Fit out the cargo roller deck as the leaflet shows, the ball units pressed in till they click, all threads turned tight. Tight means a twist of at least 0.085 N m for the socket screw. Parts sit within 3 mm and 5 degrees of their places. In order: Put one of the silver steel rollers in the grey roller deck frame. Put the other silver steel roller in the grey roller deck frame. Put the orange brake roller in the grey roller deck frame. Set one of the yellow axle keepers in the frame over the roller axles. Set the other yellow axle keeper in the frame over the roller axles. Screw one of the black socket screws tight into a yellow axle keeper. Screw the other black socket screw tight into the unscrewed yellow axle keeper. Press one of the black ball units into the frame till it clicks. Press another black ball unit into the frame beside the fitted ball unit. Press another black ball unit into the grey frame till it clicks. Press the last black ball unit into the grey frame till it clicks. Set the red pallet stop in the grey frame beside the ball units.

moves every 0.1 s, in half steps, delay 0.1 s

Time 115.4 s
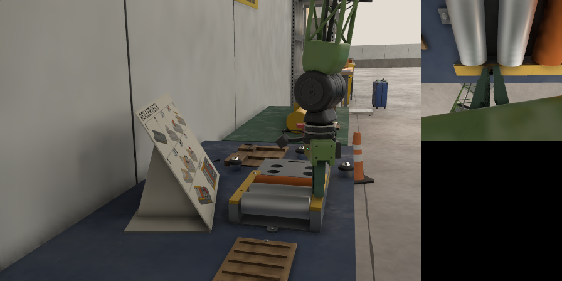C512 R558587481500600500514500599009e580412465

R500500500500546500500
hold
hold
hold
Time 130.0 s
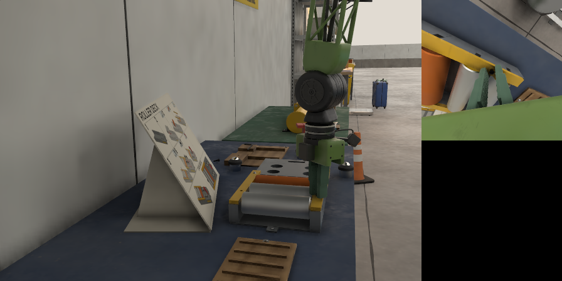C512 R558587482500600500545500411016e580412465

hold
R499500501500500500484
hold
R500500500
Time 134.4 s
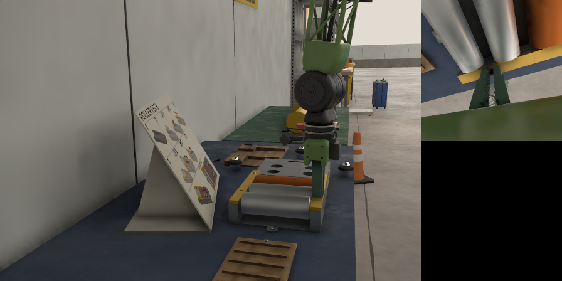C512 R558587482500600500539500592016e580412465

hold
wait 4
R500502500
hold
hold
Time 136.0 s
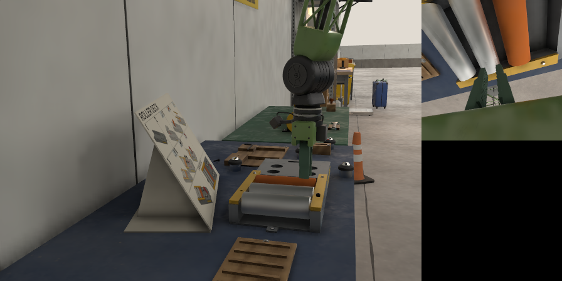C512 R552579497497600497539504592020e587409470

R462498600495498510500
R462500600495496513500
R460502599497496514500
R460502599496496517500
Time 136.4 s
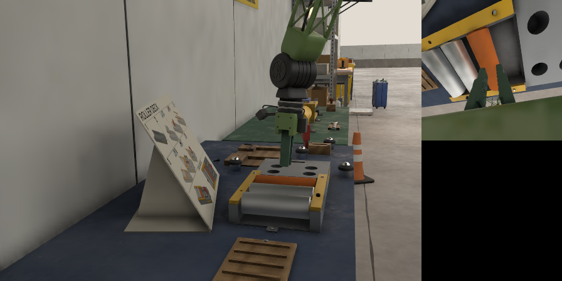C512 R544579519490599493537510592020e590415482

R460502599496494517500
R460504599498492518500
R457504599498492521500
R459504600499492523500
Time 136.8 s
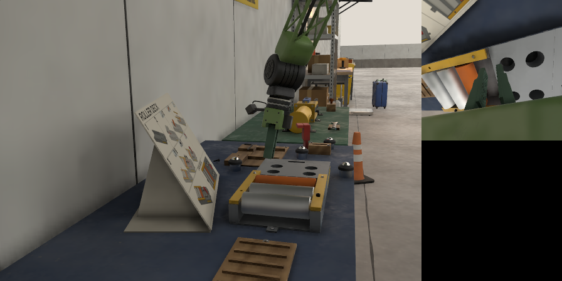C512 R535579541478597489531517594020e591424495

R459506600502492523500
R459506600503490524500
R459506600503490527500
R457506601504490529500
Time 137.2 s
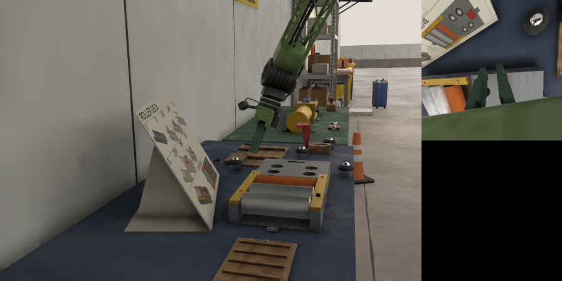C512 R525580566461591487519522596020e594438512

R456508600507490529500
R456508600510488529500
R457510601513488529500
R457510601514488530500
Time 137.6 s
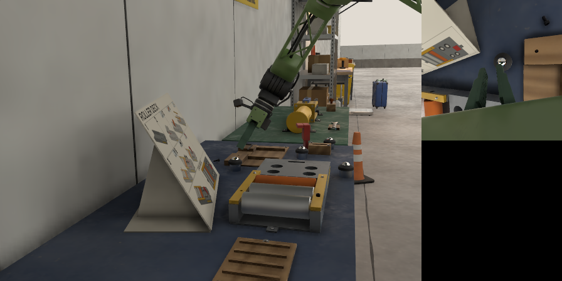C512 R517581586446583487507520598020e595450522

R459512597516490532500
R460514593517490530500
R464516585517490528500
R474520564515494522500
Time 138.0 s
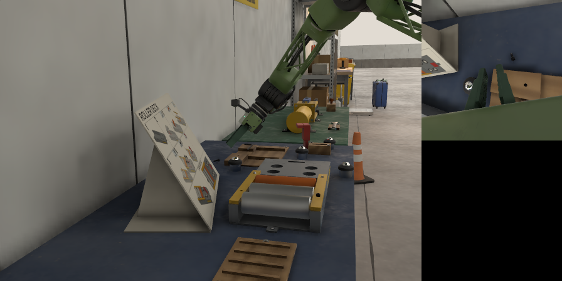C512 R509583608430571490495509600020e596467534

R484518539509496516500
R489510515
hold
hold
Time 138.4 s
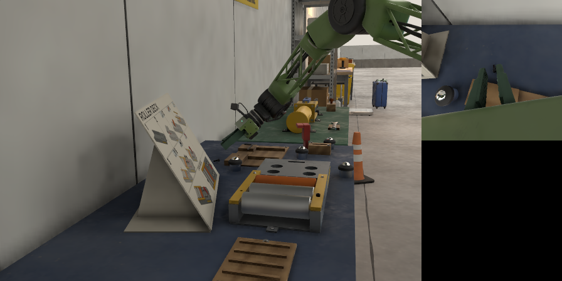C512 R505587618423563492490501600020e597479540

hold
hold
hold
R489510499500502500500
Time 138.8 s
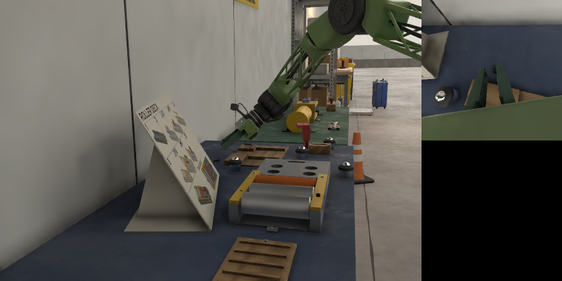C512 R505587618423563493491500600020e597479540

R476522498
R473532497500502500500
R480536499
R487534501
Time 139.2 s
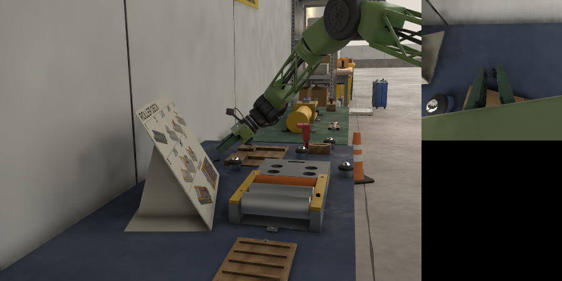C512 R500593617423563493492501600020e593484540

R493528501
R500518500
R500514500
hold
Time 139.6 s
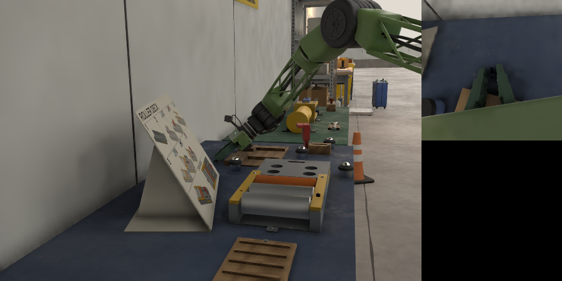C512 R499597617423563494492500600020e592487541

R500502500
R500502500500500500488
hold
hold
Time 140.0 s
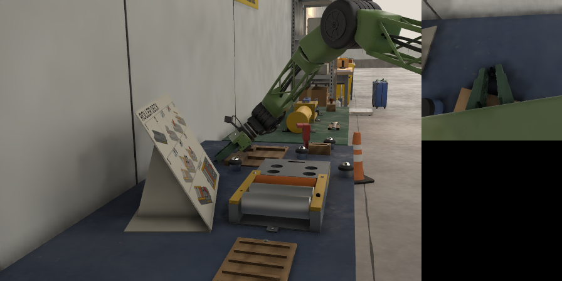C512 R499598617422563494492500600013e592488541

hold
hold
R500500500500500500497
hold
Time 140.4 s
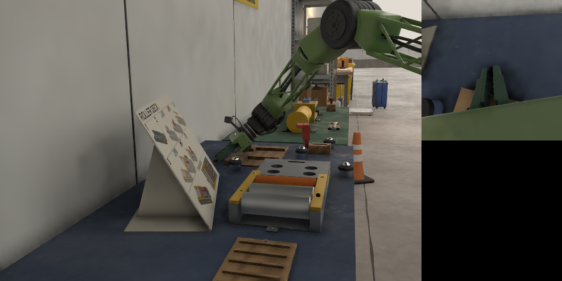C512 R499598617423563494492500600009e592488541

hold
R500480497503500500500
R502458487507496499500
R505450458521480500500
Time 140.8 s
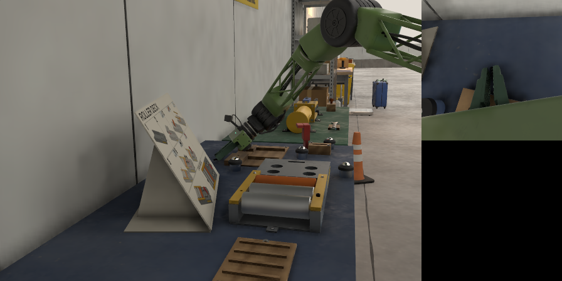C512 R499593616423563495491498600009e592483539

R509458430536464497500
R512466416543458496500
R512474413545454496500
R511484414544454498500
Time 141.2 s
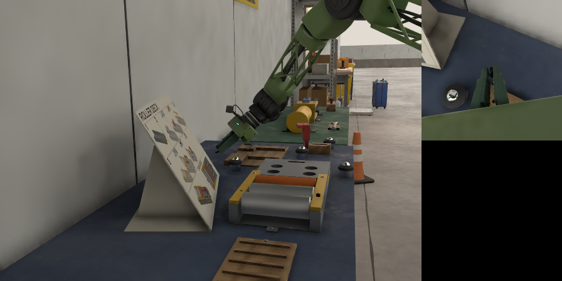C512 R501586601426566492466473590009e592470533

R509486415543454499500
R511484414543452499500
R511488417543452499500
R512490418543452499500
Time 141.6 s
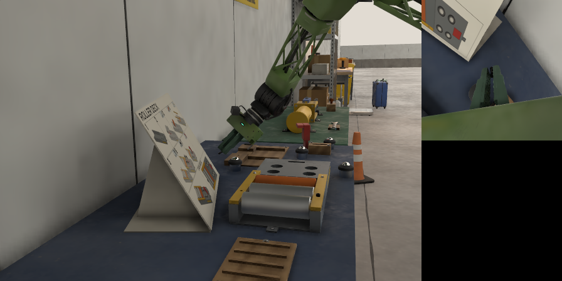C512 R503583583429570490439447559009e591456524

R512492418541452500500
R511492417540452499500
R511492420540450499500
R511492420540450502500
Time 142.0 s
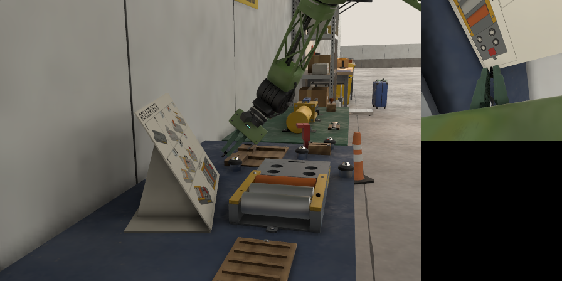C512 R506581562434574487425435508009e589443512

R511494420540450502500
R511494423538450500500
R511496423537448502500
R512498424537448502500
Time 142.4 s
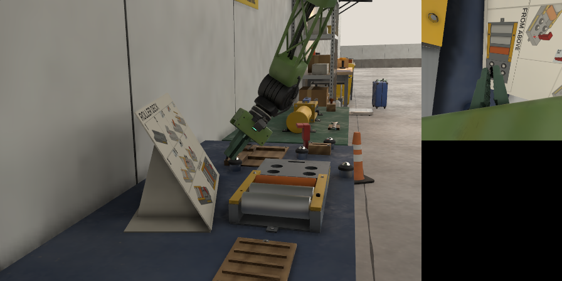C512 R508580547438577486429438466009e587436505

R512496424535448503500
R511496423534448502500
R510498425534446502500
R509498424534446502500
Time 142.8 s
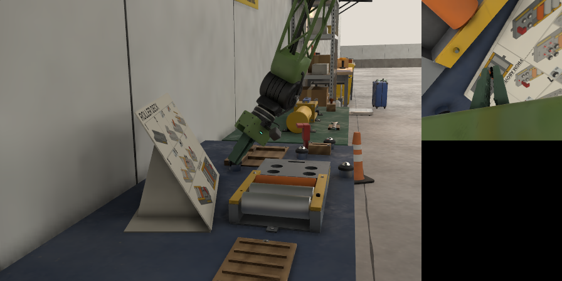C512 R510579530443580484452451427009e585430497

R510498425532446503500
R510498425531446504500
R512502427531446504500
R512504427531446504500
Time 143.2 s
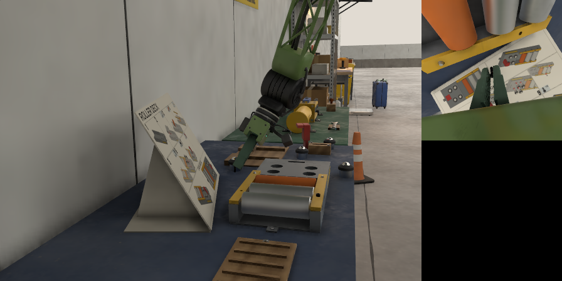C512 R512579514448583482489473404009e583424488

R510504428531446504500
R509506435528450504500
R507510445522456504500
R506514465515470502500
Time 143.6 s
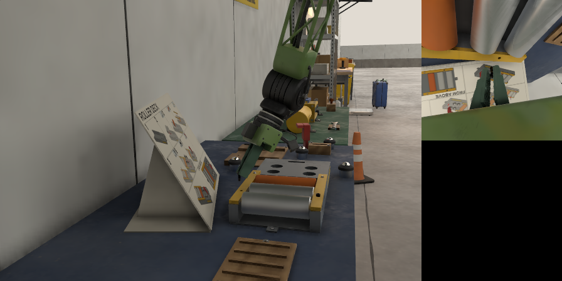C512 R514580499452586482527495404009e580420480

R504518483507486502500
R502512493501494499500
R501504499
R500500500500500500500
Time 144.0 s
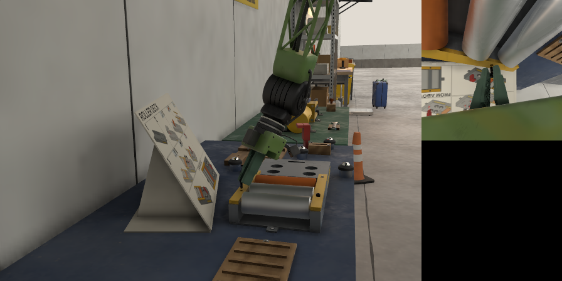C512 R515583495454587481538500407009e577421478

hold
hold
R500504500
R500506500
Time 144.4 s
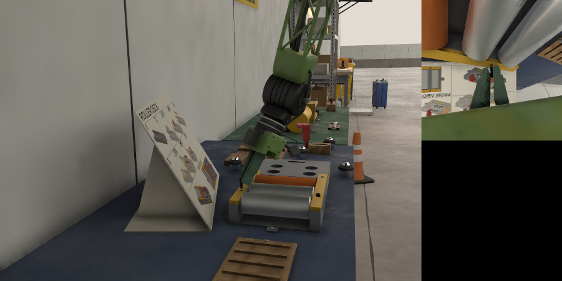C512 R515583495454587481538500407009e577421478

R500508500
R501506499
R500506500
R500504500
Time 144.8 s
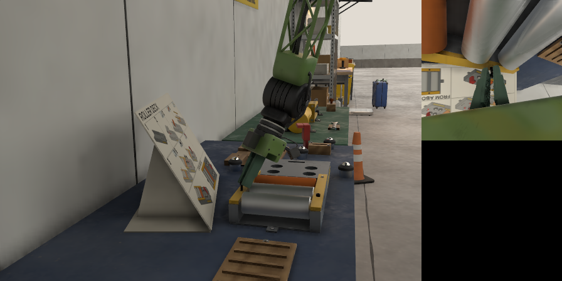C512 R515584495454587481538500407009e577422479

hold
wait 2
R500502500
R500506500500500500506
hold
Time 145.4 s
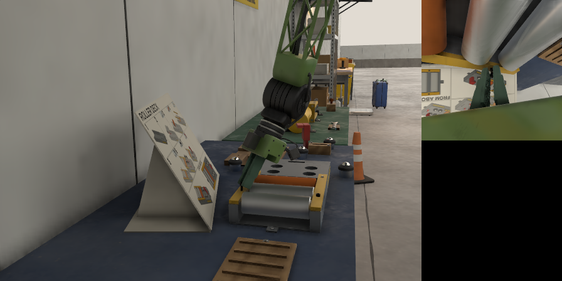C512 R515585495454587481538500407009e576423479

hold
hold
hold
hold
R500500500503500494500
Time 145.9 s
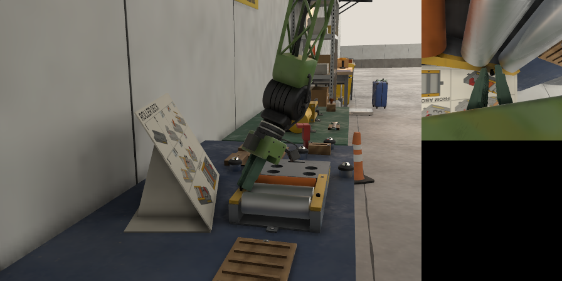C512 R515586495454587481538500407015e576423479

R500500500505500487500
R499500499506500483500
R500502500508500479500
R501502501508500479500
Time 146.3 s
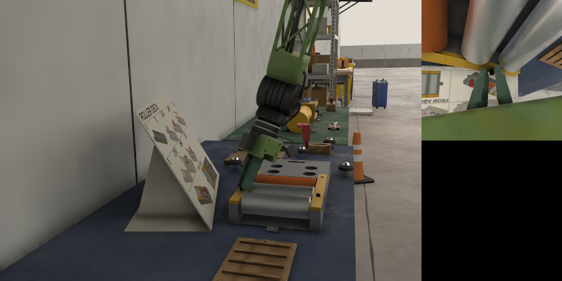C512 R515586495463591484538500407015e575422476

R500502500509500481500
R500502500508500482500
R500500500508500482500
R501502501508500482500
